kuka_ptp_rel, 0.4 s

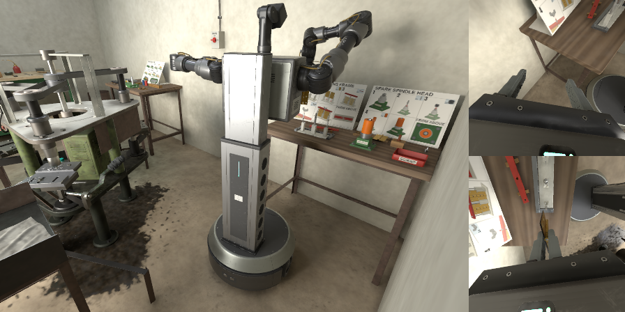R joints 127 18 -102 122 -71 29 106, 412 -112 1060, 0 0 -100, -100 1 0, 8. L joints 113 81 -113 129 -37 6 -119, 475 308 1006, 47 -62 -63, -88 -30 -36, 80. Torso joints 688. Base. Camera -1052 -483 1330, 78 45 -44, 50 -86 0

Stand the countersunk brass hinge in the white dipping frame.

R: PTP_REL {A1 -0.01, A2 -0.02, A3 -0.01, A4 -0.10, A5 -0.01, A6 0.02, A7 -0.07}
R: GRIP(0.4)
L: PTP_REL {A1 0.00, A2 0.11, A3 0.04, A4 0.26, A5 -0.09, A6 -0.33, A7 0.25}
SET_base({forward 0.0, left 0.0, turn_left -3.10})
